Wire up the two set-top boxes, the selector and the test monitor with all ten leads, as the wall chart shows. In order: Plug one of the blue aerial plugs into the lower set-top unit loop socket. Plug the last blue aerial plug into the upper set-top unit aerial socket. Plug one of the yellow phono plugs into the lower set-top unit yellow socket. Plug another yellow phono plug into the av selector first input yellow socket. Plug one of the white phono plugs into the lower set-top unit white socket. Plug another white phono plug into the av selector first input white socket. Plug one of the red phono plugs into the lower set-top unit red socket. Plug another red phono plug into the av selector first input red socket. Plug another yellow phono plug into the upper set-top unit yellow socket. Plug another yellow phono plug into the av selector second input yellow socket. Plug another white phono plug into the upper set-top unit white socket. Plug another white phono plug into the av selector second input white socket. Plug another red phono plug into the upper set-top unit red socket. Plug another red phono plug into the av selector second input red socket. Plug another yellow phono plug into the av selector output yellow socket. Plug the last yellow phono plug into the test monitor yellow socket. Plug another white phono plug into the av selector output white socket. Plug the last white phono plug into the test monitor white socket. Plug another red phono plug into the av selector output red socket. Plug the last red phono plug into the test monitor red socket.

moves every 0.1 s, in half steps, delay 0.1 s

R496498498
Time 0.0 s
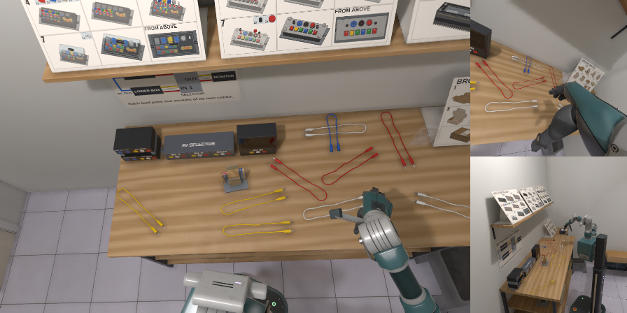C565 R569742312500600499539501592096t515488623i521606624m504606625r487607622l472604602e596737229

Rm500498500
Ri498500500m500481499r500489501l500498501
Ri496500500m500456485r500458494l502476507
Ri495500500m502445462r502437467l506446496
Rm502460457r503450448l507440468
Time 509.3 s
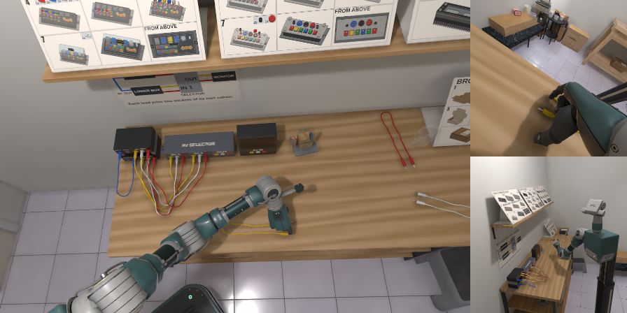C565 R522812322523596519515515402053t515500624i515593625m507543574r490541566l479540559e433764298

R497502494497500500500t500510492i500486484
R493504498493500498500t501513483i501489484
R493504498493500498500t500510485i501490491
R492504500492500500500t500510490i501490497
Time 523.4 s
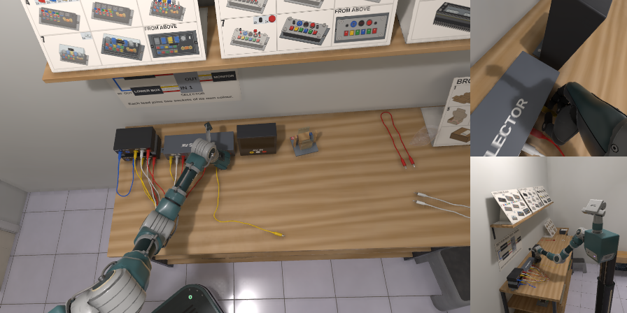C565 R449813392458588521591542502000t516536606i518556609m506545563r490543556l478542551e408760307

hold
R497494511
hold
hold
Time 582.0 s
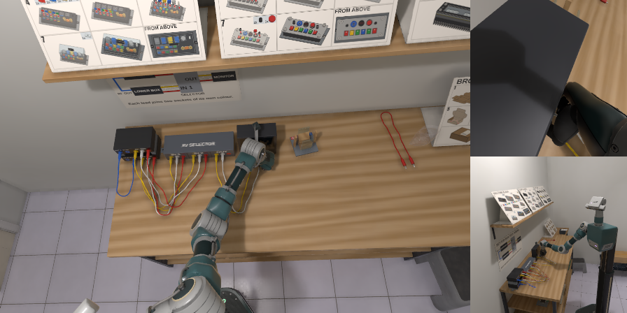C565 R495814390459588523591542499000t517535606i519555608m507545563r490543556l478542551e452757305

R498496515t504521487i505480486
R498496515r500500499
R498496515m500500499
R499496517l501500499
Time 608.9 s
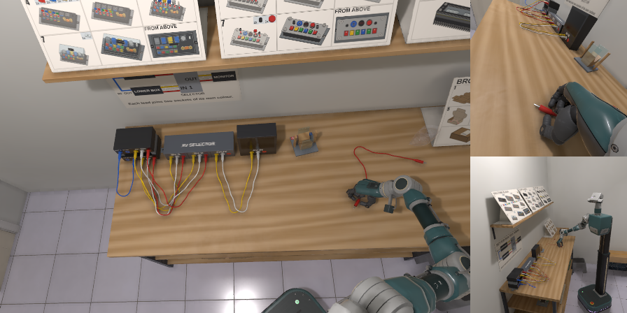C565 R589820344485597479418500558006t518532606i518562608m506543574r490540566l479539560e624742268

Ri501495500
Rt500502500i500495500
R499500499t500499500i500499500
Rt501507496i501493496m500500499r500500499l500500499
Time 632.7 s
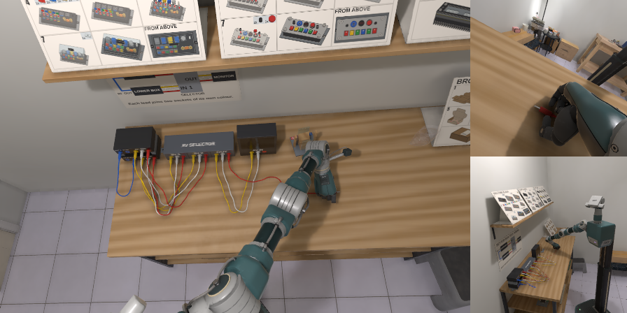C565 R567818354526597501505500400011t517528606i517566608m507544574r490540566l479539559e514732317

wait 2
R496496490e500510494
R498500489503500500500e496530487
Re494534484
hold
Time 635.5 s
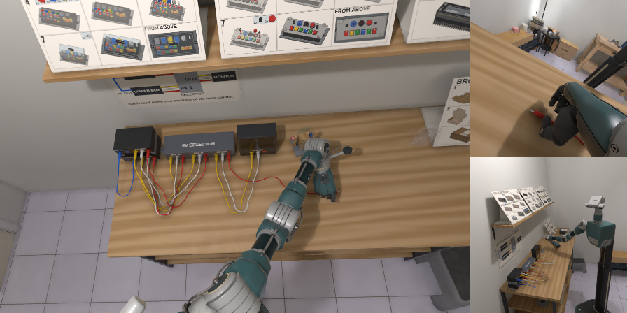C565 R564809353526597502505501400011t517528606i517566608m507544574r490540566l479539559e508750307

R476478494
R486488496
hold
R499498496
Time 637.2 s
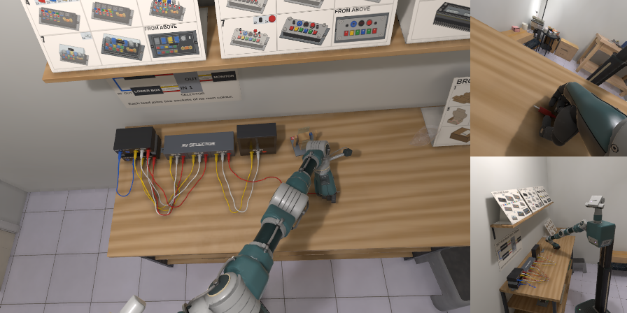C565 R567818354526597501505500400011t517528606i517566608m507544574r490540566l479539559e515733317

hold
hold
R495496491
R493500490e492528488
R491504490e491526487
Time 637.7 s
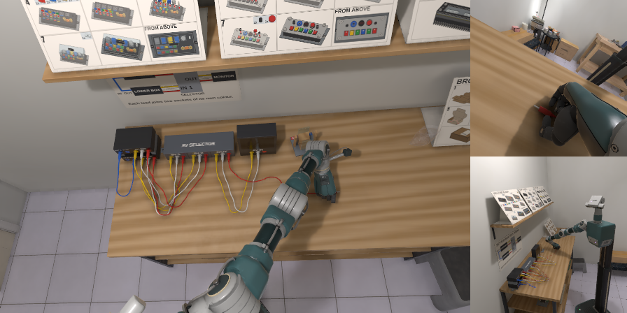C565 R566818354525597501505500400011t517528606i517566608m507544574r490540566l479539559e514735316

R492506488501500499500e499504499
R495502488e508478509
R494502487e508474512
R494500487e508480509
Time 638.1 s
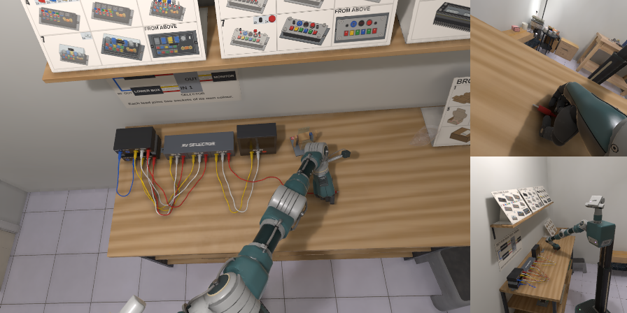C565 R566820353526597501505500400011t517528606i517566608m507544574r490540566l479539559e514733317

R495498488e503494503
Re501502499
hold
hold
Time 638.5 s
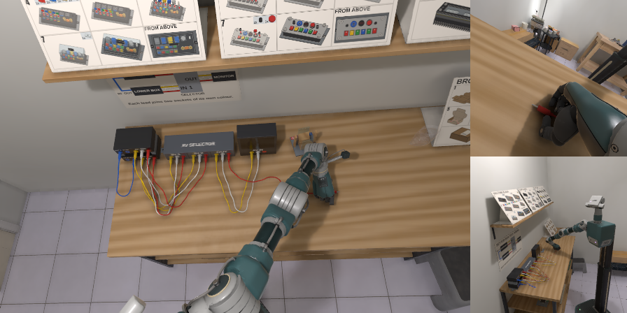C565 R565821353526597501504500400011t518528606i517566608m507544574r490540566l479539559e515731317

hold
Rt500505500i501495500
hold
Ri501495500
R498496491i500495500
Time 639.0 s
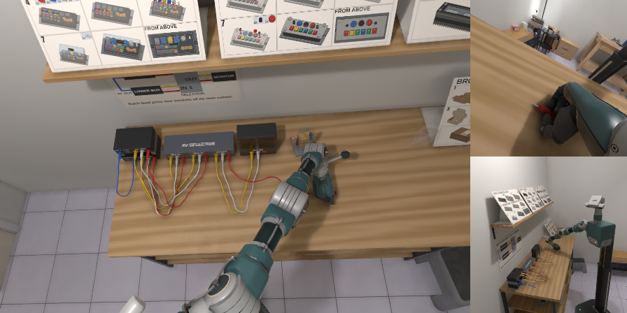C565 R565821353526597501504500400005t518532606i518561608m507544574r490540566l479539559e515731317

Ri500495500
Rt499502501i500495500
Rt500499500i500499499
Rt501507497i502493496m500500499r500500499l500500499
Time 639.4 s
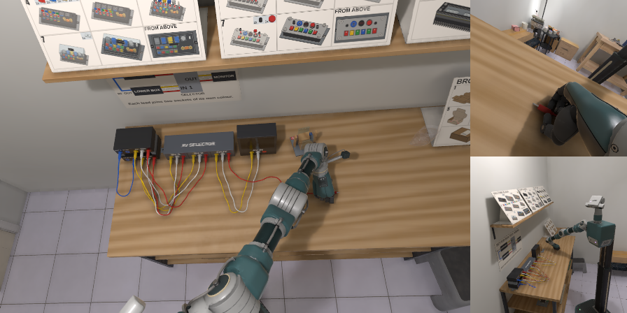C565 R565820353526597501505500400002t518533606i518557608m507544574r490540566l479539559e514732317

Rt502515491i503486490m500500497r500500497l500500497
Rt502520488i504482487l501500497
Ri503483488m500500497r500500497
Rt502518490i503483489m500500497r500500497l501501498
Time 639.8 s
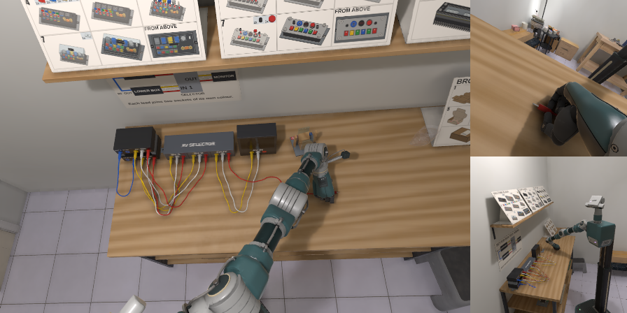C565 R565821353526597501505500400000t518536605i519556607m507544571r490540563l479539557e514732317

Rt502514493i503486492m500500497l501501498
Rt501509496i502490495m500500497r500500497l500500498
Rt501508496i502491495m500500497l500500498
Rm500500497r500501497l500500498
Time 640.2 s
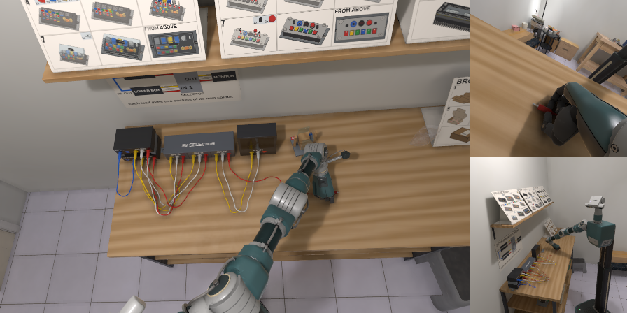C565 R565821353526597501505500400000t518535605i521556607m507544567r490540560l479540554e514732317

Rm500500497l500501498
hold
R497494494t501508496i500491496m500501498r500501498l500501499
R499492499501498499500t501507497i500492497l500501499e487546479
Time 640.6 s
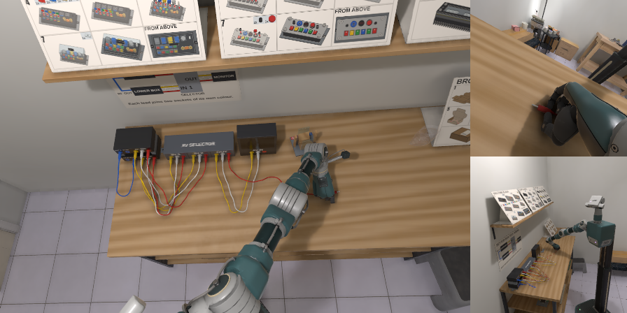C565 R566821353526597501505500400000t518535605i520556607m507544564r490541557l478541552e514733317

R495488494503496500500t501506497i500493497r500501499e477588453
R486484478504492502500t501507497i502492496r499501499e476608428
R481474466504488502500t501508496i502491495e479596417
R478466466507482502500t501509495i502490494
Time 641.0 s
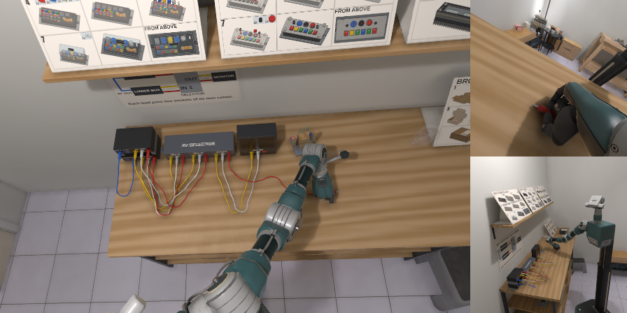C565 R564817350525597505510502401000t518535606i519556608m507545563r490542556l478542551e509754303

R475462472507478502500t502511494i502489493
R456462478510468502500t502512493i502488492
R434460484512456505500t502512494
R417460488515444508500i502489493
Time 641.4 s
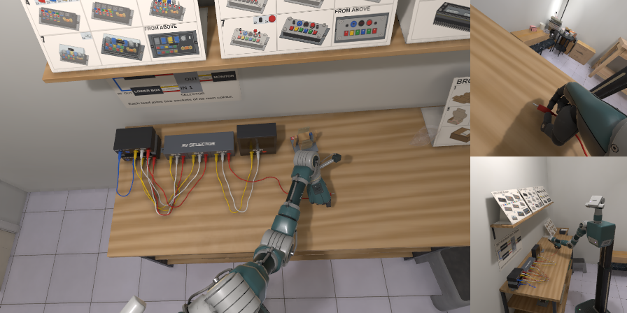C565 R554809346521596517533510406000t518535605i519555608m507545563r489543556l478542551e504767285

R409462498514438509500
R408472508514436512500
R408484521512438513500e495514456
R410496532511438515500
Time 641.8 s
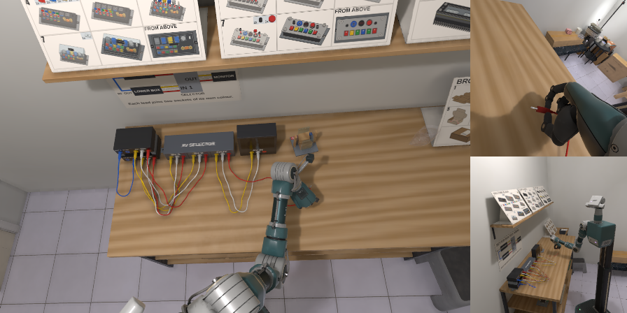C565 R534803348502595532570522432000t517535606i524555607m507545563r489543556l478542551e501773272

R411504542509436516500
R411510550508436517500
R411516556508438517500e499498511
R419518557506442519500e503494519
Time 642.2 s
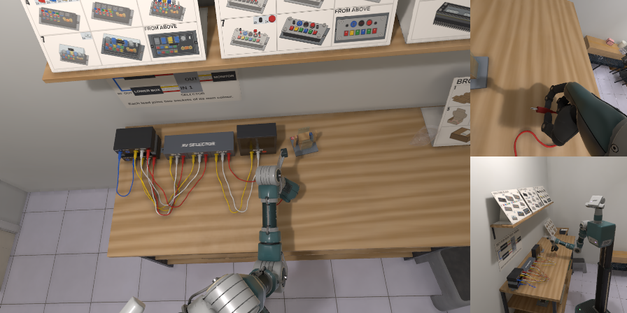C565 R514805359476592532590533471000t517535606i524555607m507545563r489543556l478542551e500774271

R431518551503450516500e503492524
R447512540502462511500t504512493i497489493
R462508526502474509500
R479504513501484507500
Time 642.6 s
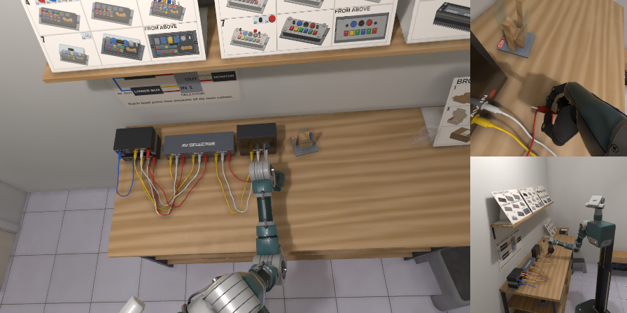C565 R501808368460589523591541499000t519535606i519555607m507545563r489543556l478542551e500773275

R493500504t503508496i501494497
R500498500t500505498i500496499m500500499
hold
hold
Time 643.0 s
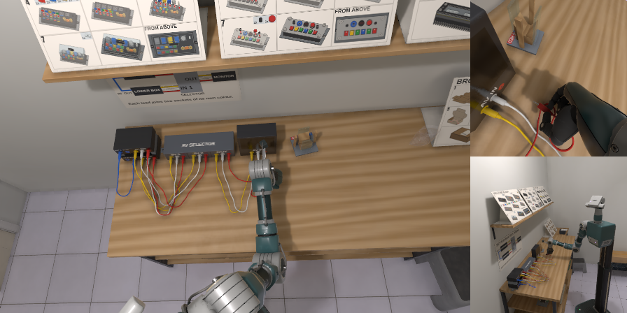C565 R500808369458588522590543501001t520535606i518556609m507545562r489543556l478542551e500772276

Ri501495497r500501500
hold
hold
R500502508
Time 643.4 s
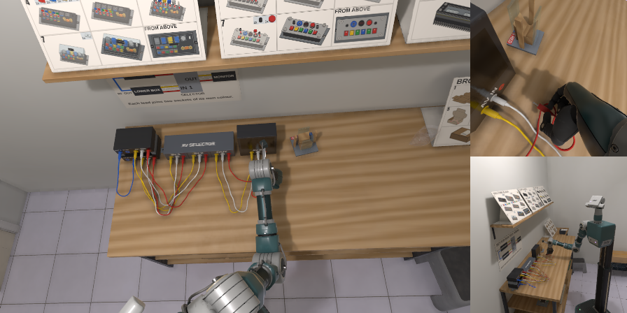C565 R500808369458588522590543501001t520535606i518556609m507545562r490543556l478542551e500772276

R499508525
R499514544500502497500
R500516554t500504498
R500514551500502500500m500500501
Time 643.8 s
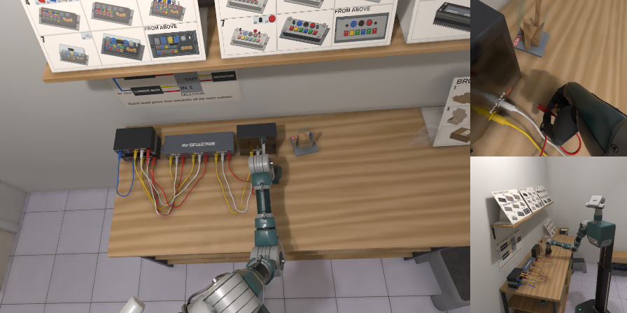C565 R500811378459589522591542500001t520535606i518556609m507545562r490543556l478542551e498770283

R499508544t500506498i501494496
R500502533t500507497i501493495
R500500521
R498500510t501508496i502491495
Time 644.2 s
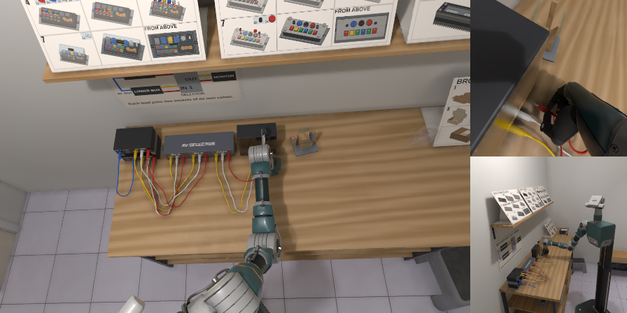C565 R500813386459588522590543500001t519535606i519556608m507545563r490543556l478542551e496767291

hold
R500498497
hold
hold
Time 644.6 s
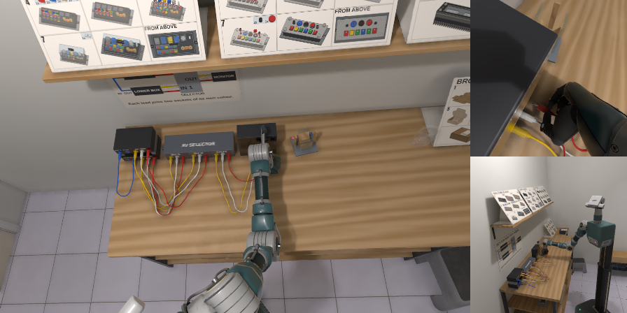C565 R500813386459588522591542500000t519535606i519556608m507545563r490543556l478542551e496766291

hold
R501498501501496499500
R500500506504494499500
R500500508503494500500
R500500508
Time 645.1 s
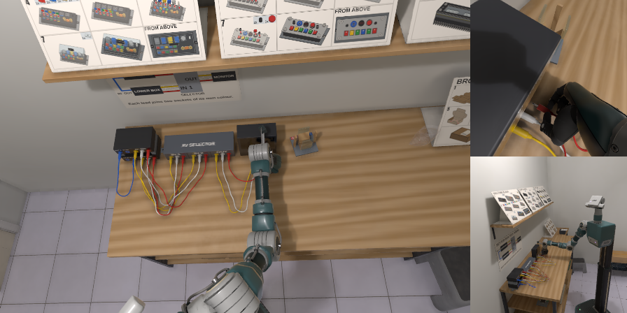C565 R500813388458588522591542503000t519535606i519556608m507545563r490543556l478542551e496766292

R500496508
R498498507
R498496507
R500498506
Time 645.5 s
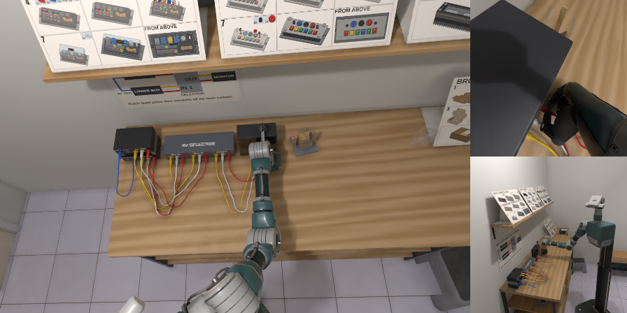C565 R500813390458588522591542504000t519535606i519556608m507545563r490543556l478542551e496765294

R501498504t500509496
Rt501510496i502490495
Rt501511495i501489494
Ri500488493
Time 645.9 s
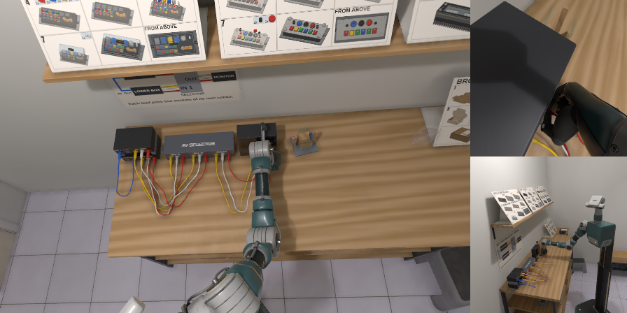C565 R501814390458588522591542503000t519535606i525556610m507545563r490543556l478542551e496765294

Ri496487491
Rt502511495i495487490
hold
Rt504508496i501491494
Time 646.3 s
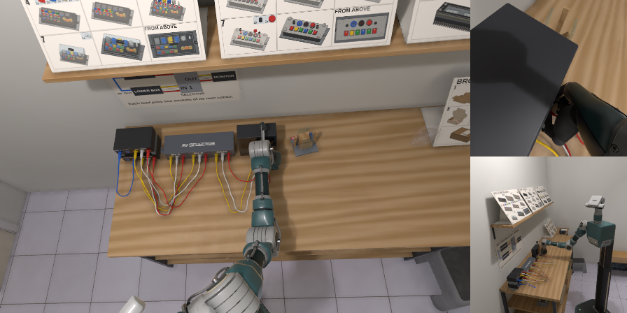C565 R500813391458588522591542504000t517535606i519555608m507545563r490543556l478542551e496765295

Rt503505498i501495497m500500499
Rt503506498i501494497
R498498504t503510495i501490494m500500501
R497496511t503514493i502487492
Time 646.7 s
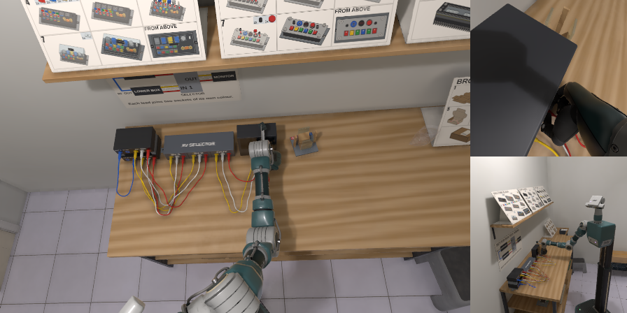C565 R500813391458588522591542504001t518535606i519555608m507545562r490543556l478542551e496764295

R498496515t503516491i503485490m500500501
R499498517t504518490i504484489
R498496515t504520488i503481486m500500499
R498494515t505522487i504480485
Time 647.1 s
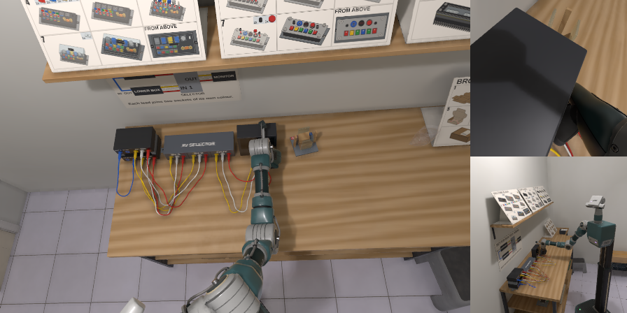C565 R500813392458588522591542503000t516535606i519555608m507545563r490543556l478542551e495763297

hold
R498496513t506521487
hold
hold
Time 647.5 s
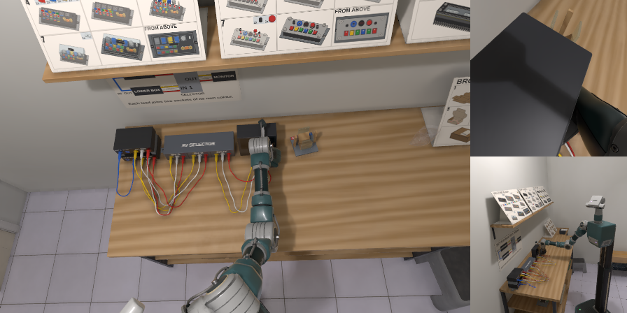C565 R500813394458588522591542504000t516536606i519556609m507545563r490543556l478542551e495762298

hold
R499496499t504514493i503487492
R500498492t501502499i501497499
R502498490t499499500i500501500
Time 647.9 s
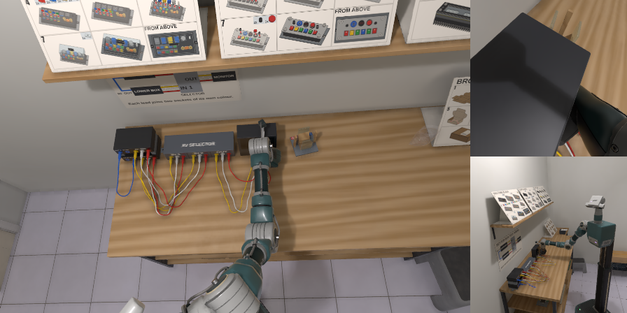C565 R500813393458588522591542504000t517535606i518556609m507545563r490543556l478542551e495763297

Rt499498500i500502500
Rt500498500i500502499
Rt500497501i500502500
R499498496t500493500i499509499m500499503r500498502l500499502
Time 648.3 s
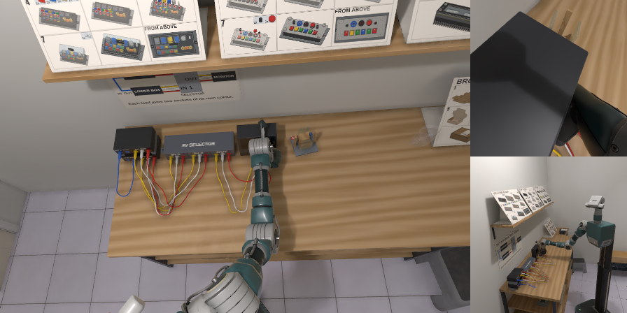C565 R500813393458588522591542504004t517532607i519558608m507545563r490543556l478542551e495763297

Rt500495500i499507500m500499506r500498504l501498503
R502492496t501499499i499505499r500497504l501498505
R506484492t501501500m500500506r500499506l500499503
R511472482m500500506l500500502
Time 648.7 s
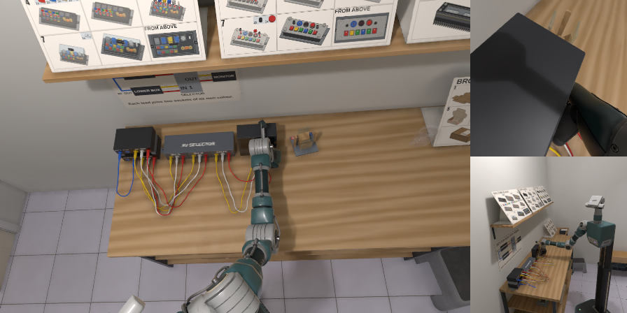C565 R501812392458588522591542504011t517529606i517565608m507544569r490540561l478539556e496764296

R513464472500502500500r500500504l500500502e522506483
R512460454503504500500
R510460440503504500500r500500502l501500502
R506466441l501500502
